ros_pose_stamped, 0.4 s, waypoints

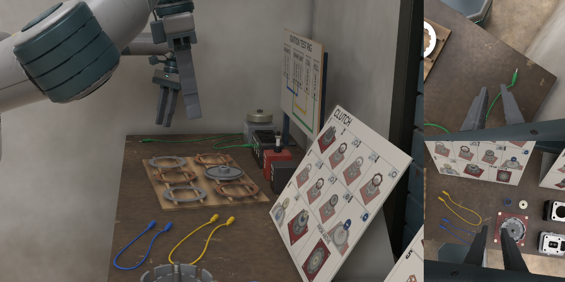R 476 -348 329, 17 -3 -99, -16 -99 0, 28. L 601 591 77, -21 -7 -97, -53 84 6, 27. Base. Camera 232 -1372 561, 25 93 -26, 97 -26 1
right_pose: {position: {x: 0.4760, y: -0.3480, z: 0.3290}, orientation: {x: 0.993, y: -0.080, z: 0.085, w: 0.008}}
right_gripper: {position: 0.0276}
left_pose: {position: {x: 0.6006, y: 0.5910, z: 0.0773}, orientation: {x: 0.279, y: -0.954, z: 0.002, w: 0.112}}
left_gripper: {position: 0.0266}
base: {forward: 0.0000, left: 0.0000, turn_left: 0.000}

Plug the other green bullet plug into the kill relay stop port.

right_pose: {position: {x: 0.4762, y: -0.3477, z: 0.3288}, orientation: {x: 0.993, y: -0.079, z: 0.085, w: 0.008}}
left_pose: {position: {x: 0.5602, y: 0.6320, z: 0.0429}, orientation: {x: 0.071, y: -0.991, z: -0.027, w: 0.108}}
base: {forward: 0.0001, left: 0.0000, turn_left: 0.000}
